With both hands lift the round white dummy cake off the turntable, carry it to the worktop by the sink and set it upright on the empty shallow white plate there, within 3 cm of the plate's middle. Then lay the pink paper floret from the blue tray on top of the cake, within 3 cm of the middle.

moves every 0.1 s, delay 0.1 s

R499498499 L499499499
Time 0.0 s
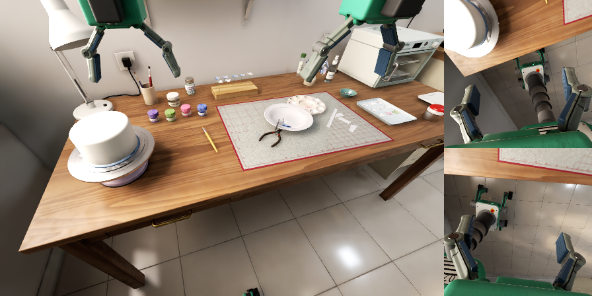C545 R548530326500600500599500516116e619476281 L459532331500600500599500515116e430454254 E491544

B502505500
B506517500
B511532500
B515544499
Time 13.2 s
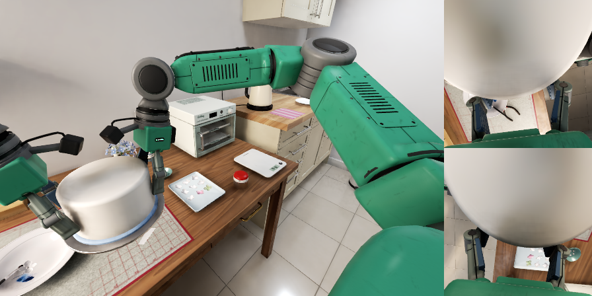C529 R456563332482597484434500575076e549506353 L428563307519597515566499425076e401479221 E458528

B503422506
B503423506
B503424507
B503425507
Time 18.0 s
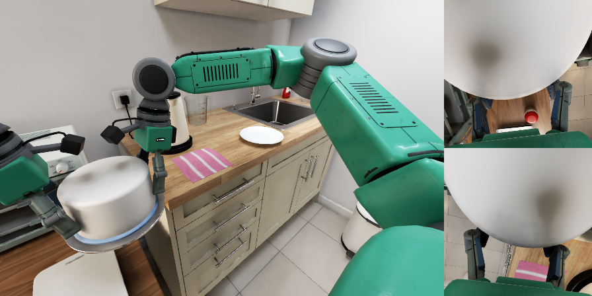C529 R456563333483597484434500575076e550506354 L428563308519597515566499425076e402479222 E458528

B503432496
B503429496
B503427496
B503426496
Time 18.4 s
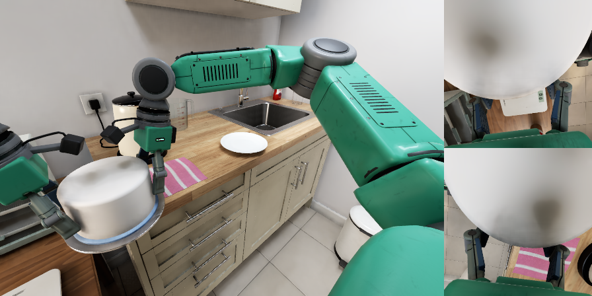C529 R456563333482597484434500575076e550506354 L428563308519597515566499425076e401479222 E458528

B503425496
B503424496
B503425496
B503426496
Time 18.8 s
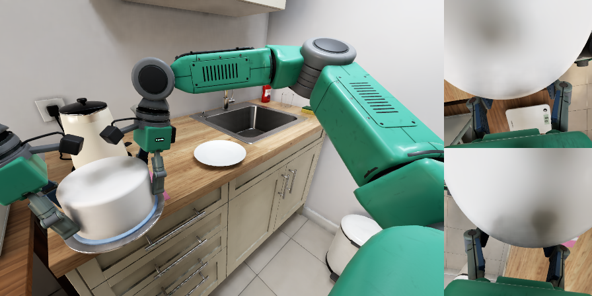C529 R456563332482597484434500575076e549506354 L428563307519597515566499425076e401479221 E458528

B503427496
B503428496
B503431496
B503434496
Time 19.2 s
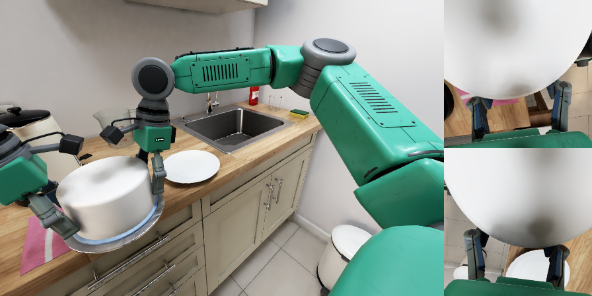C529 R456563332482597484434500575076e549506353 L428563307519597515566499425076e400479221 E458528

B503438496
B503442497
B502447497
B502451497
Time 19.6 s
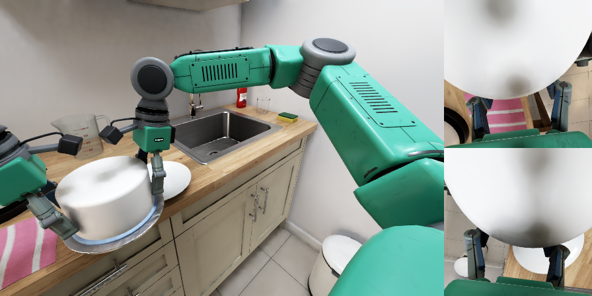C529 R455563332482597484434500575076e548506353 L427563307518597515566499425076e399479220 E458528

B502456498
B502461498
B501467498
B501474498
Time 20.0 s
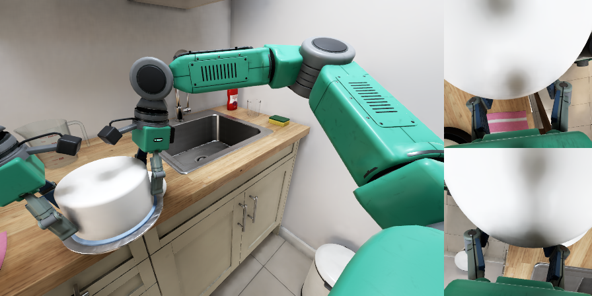C529 R455563332482597484434500575076e548506352 L427563307519597515566499425076e399479220 E458528

B501480499
B501486499
B500493500
hold
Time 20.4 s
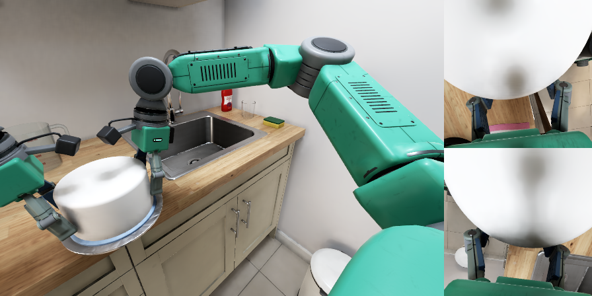C529 R455563332482597484434500575076e547505352 L427563307518597515566499425076e399479219 E458528

hold
hold
hold
hold
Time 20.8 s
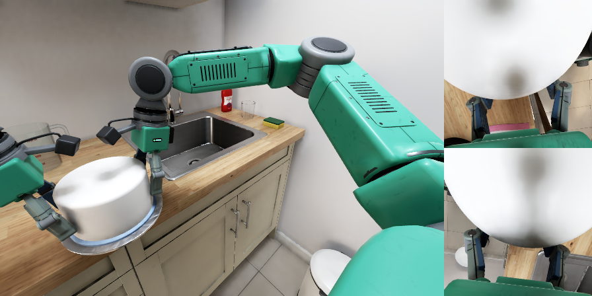C529 R455563332482597484434500575076e548506353 L427563307519597515566499425076e400479220 E458528

hold
hold
hold
hold
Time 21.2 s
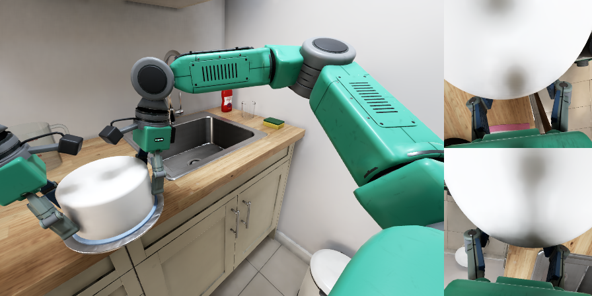C529 R455563332482597484434500575076e549506353 L427563307519597515566499425076e400479221 E458528

E501500
E517504
E546511
E581520
E610528
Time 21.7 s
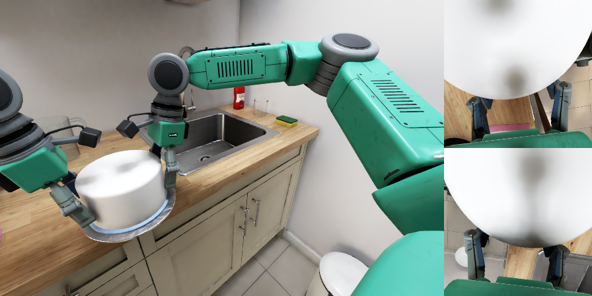C530 R466562336481597486442500581076e561505347 L436562314520597513558499419076e400479231 E464530

E626532
E626532
E609528
E577520
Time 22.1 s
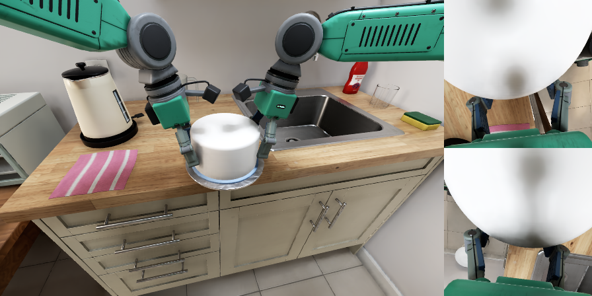C538 R524559338476597497489500599076e612502302 L486559334524597502511499401076e415476279 E493537

hold
hold
hold
hold
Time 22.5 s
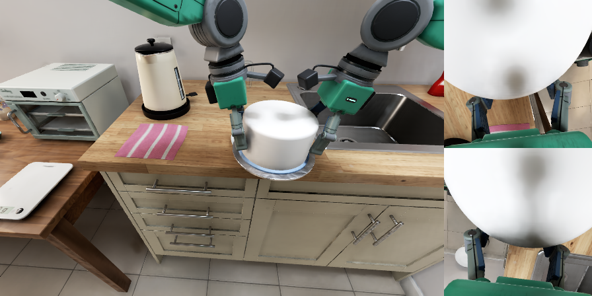C541 R545558331476597502509500600076e625501278 L508558334524597497491499400076e426474295 E505540

hold
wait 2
R491498507 L509498506
R492500517 L509499516
R493502528 L510502528
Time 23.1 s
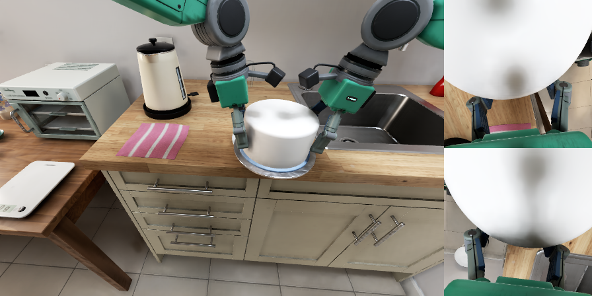C541 R546558333476597502509500600076e624501278 L508558337524597497491499400076e427475296 E505540

R493504535 L511503535
R493504538e481512521 L511504537
R493505536e481514521 L510505535
R493509527 L510509526
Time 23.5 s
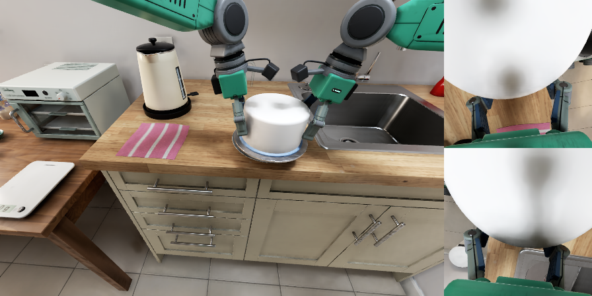C541 R547561348476597501509501600076e619504284 L510561351524597496490498400076e431483302 E505540

R492513517 L509513516
R491513507 L508513506
R490510500501500502510 L507511500501500498510
R490507498 L507507497
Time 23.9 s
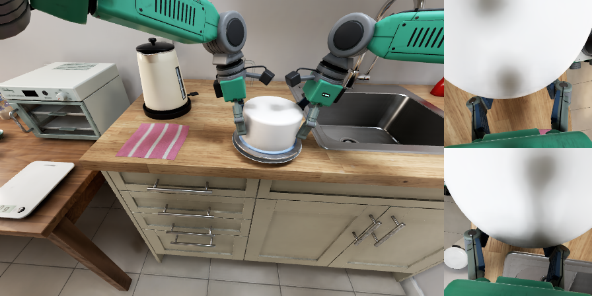C541 R548568355476597502510500600076e615508288 L510567358524597496490499400076e435490306 E505540

R490504498 L507504496
hold
L506500498
R495500499500500501491 L504499499500499498489
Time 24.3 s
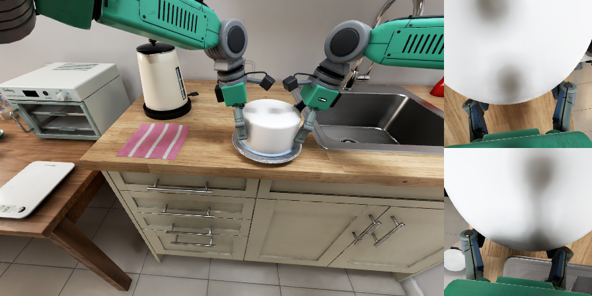C541 R546569355475597502509500600087e615509289 L511569358525597497490499400088e435491307 E505540

hold
L503499498
hold
R495499498
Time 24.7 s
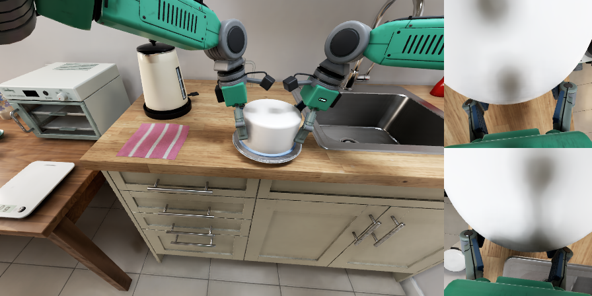C541 R547569355475597502510500600085e615509289 L511569358525597497491499400087e435492307 E505540

hold
hold
R500498498500499501509 L498498499500500499508
R507497497 L492497499
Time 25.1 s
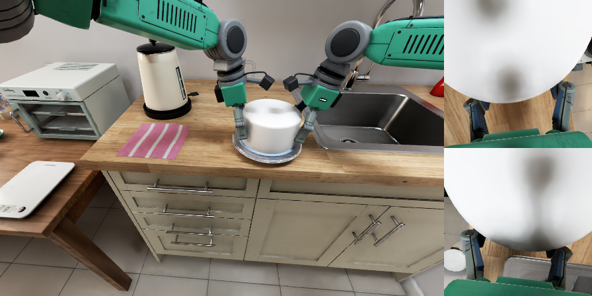C541 R547569355475597502510500600083e615509289 L511569358525597497491500400084e435491307 E505540

R513493496 L485492500
R517489496e510503494 L480486501500500499511
R513485497 L480478500
R509483498 L480471498500500500485
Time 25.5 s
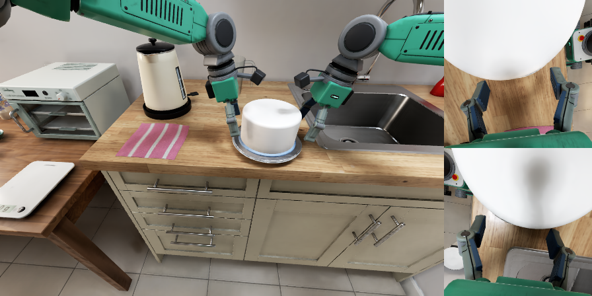C541 R553567354474597502509500600093e619509286 L505566359526596497491500400093e430489306 E505540

R508478498 L471466491500499501500
R509476496 L459469482500498502489e466479484
R510476491 L450479472500496503500e459478479
R509478485 L447490466499495504490e460478475
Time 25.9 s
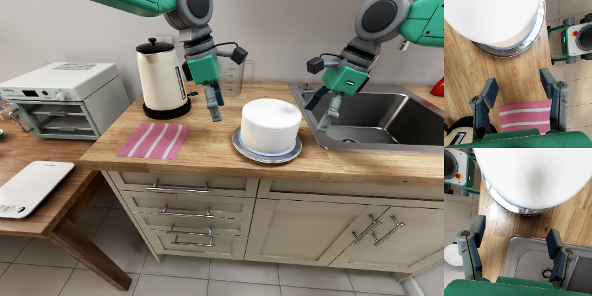C541 R557558353474597502509500600093e620506283 L492553354525597498493500400067e419481300 E505540

R509483480 L446497464499494506500e463480473
R509486477 L445499466499493506489
R509490474 L442501473499493506500
R507491473 L438502482499493506494
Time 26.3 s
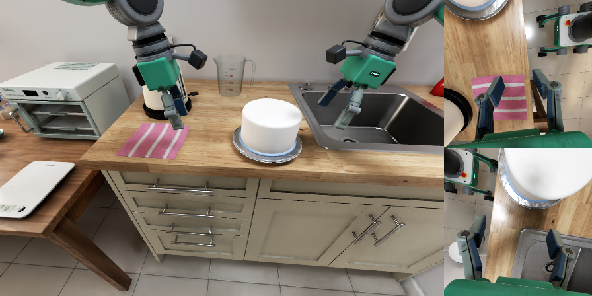C541 R561552345474597503509500600093e626503277 L469552340518598500503500400047e402471288 E505540

R506493473 L436503492499493506500
R506494473e514503486 L435504499498493506500
R506495473 L435505503499493506500
R506495473 L435505505499493506500e472509489
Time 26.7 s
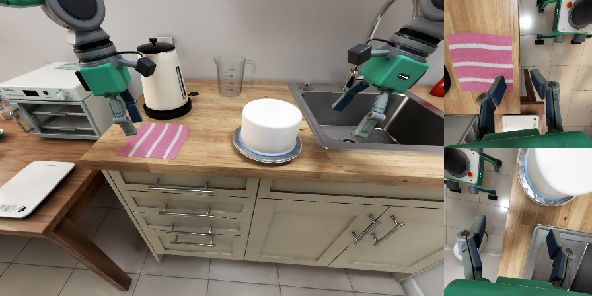C541 R565549334474597503509500600093e634503270 L443554338511599500513499401042e387470278 E505540

R506494472 L435505505499493506500
R506493473 L436505505499493506500
R506495477 L445504504500494506500
R504496482 L458503503500496505500
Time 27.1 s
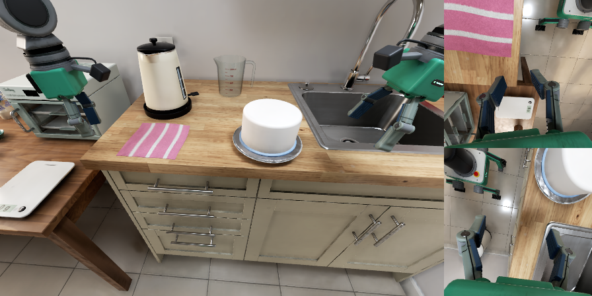C541 R567548323474597503509500600093e640504262 L417557340504600500523499403042e375473272 E505540

R502497489 L476501502
R501498496 L491500501500499502500
hold
hold
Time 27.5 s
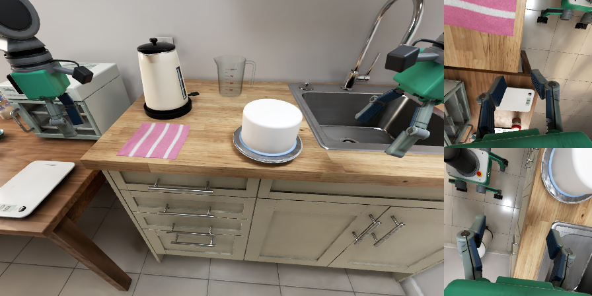C541 R568547319474597502509500600093e642504258 L409557341501600500525500403042e372474269 E505540

L500498498
B500503500
B499509500
B499517500
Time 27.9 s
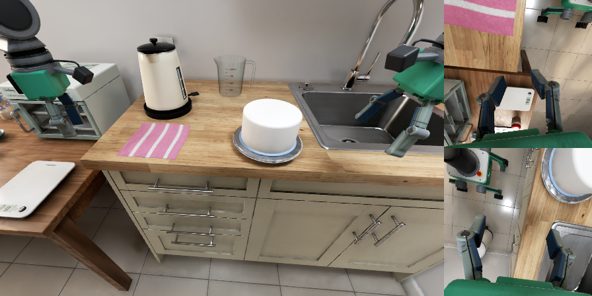C541 R568547320474597502509500600093e642504258 L409557341500600500525500403042e372474269 E505540

B498524500
R494497499 B498531500
B497538500
B496544500
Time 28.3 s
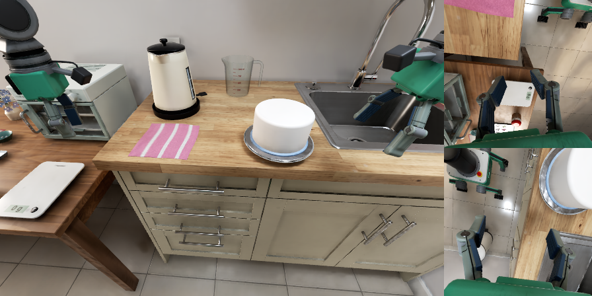C541 R567547320474597502509500600093e641503259 L408557341500600500525500403042e372474269 E505540

B496549501
B496553501
B495558500
B495562500
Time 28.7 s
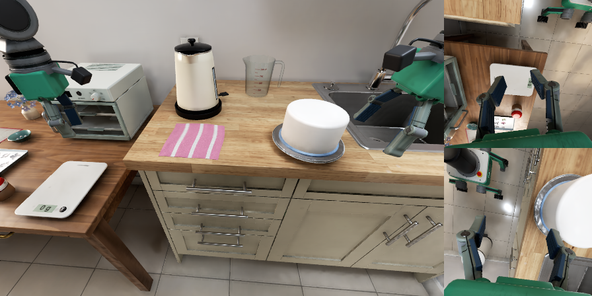C541 R567547320474597502509500600093e643503259 L408557341500600500525500403042e374474269 E505540

B495566501
B495569501
B494572501
B494573501
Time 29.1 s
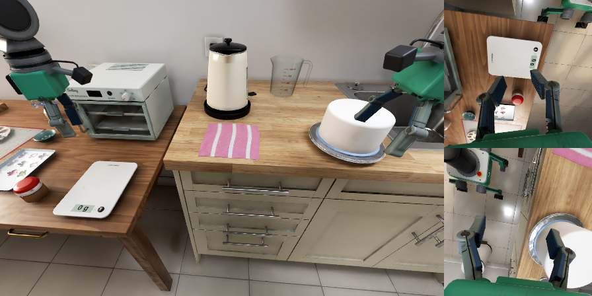C541 R568547320474597502509500600093e644504259 L408557341500600500525500403042e375474269 E505540

B494574500
B494575500
B494574501
B494573501
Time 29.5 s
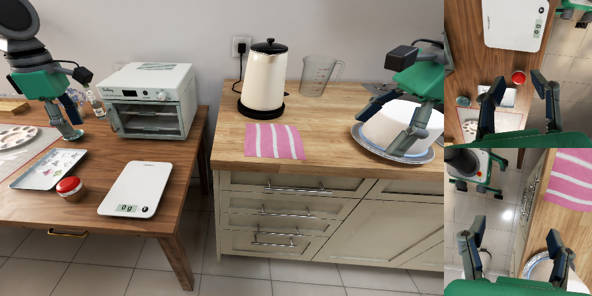C541 R568547319474597502509500600093e645504258 L409557341500600500525500403042e376474269 E505540

L500499499 B495571501
B495569500
B495565500
B495562501
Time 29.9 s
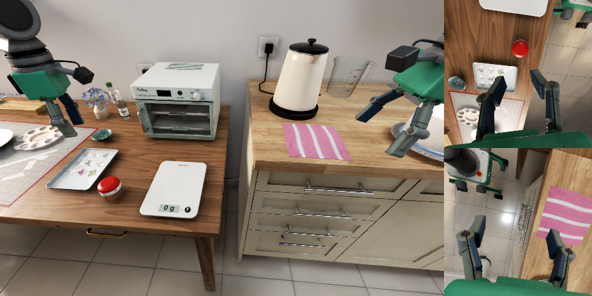C541 R568547319474597502509500600093e646504258 L409558341500600500525500403042e376474269 E505540

B495558501
B496553500
B496547500
B497541501
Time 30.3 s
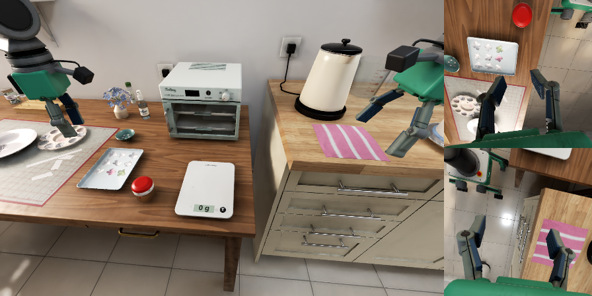C541 R569547319475597502509500600093e645504258 L409558341501600500525500403042e376474269 E505540

B497535501
B498529500
B498522500
B499516500
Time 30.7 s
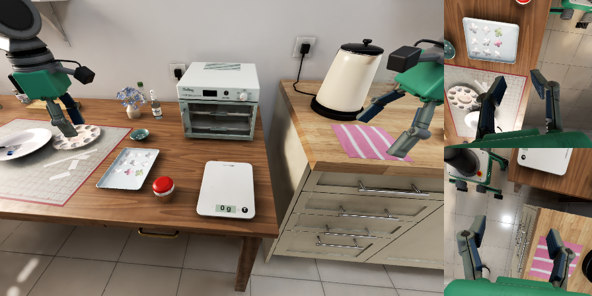C541 R569547319475597502509500600093e645504258 L410558341500600500525500403042e375474269 E505540

B499509500
hold
hold
hold
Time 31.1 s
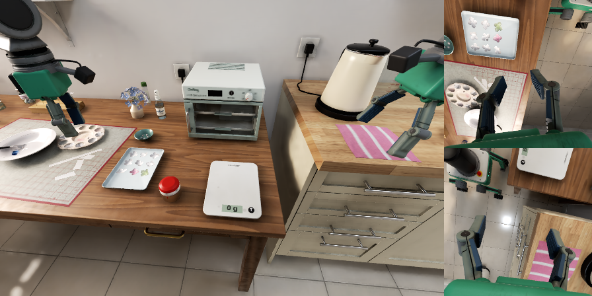C541 R569547319475597502509500600093e644504258 L410558341500600500525500403042e374474269 E505540

hold
hold
hold
L502510505
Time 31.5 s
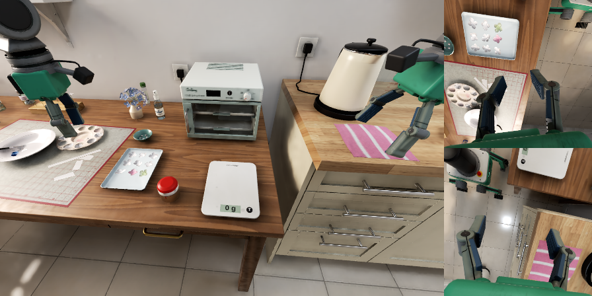C541 R568547319474597502509500600093e642504258 L409557341500600500525500403042e372474269 E505540

L505521513500501500500
L508534522
L509542527500502500500
R501499499 L510547528501502500500
